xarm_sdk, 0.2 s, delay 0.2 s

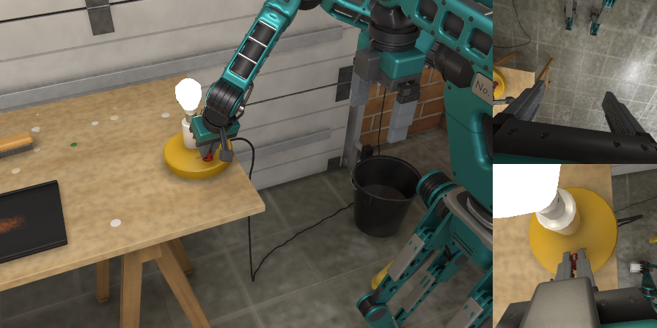R 528 -377 899, 10 -43 -90, -99 -10 -6, 11. L 346 -21 1172, 0 0 -100, 0 100 0, 94. Camera 765 490 1611, -27 -71 -65, -93 37 -2
right.set_servo_cartesian([527.7, -376.6, 898.7, -175.9, -25.7, -86.2])
right.set_gripper_position(97)
left.set_servo_cartesian([346.0, -21.4, 1172.2, -179.9, 0.0, -180.0])
left.set_gripper_position(850)

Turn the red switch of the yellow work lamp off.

right.set_servo_cartesian([527.9, -376.9, 897.8, -178.7, -25.9, -50.0])
right.set_gripper_position(27)
left.set_servo_cartesian([346.0, -21.6, 1172.2, -179.9, 0.0, -180.0])
